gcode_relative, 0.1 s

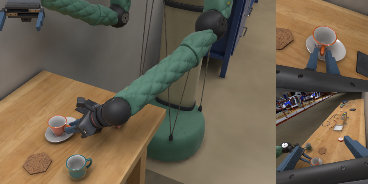R 884 -276 346, 84 48 -26, 50 -87 1, 110. L 954 -60 49, 10 -80 -59, -99 -12 0, 20. Camera 1545 451 767, -73 -33 -60, -43 90 3

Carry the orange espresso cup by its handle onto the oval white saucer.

T2 G91 G1 X0.0 Y0.0 Z0.0 A0.0 B0.0 C0.0 S29.1
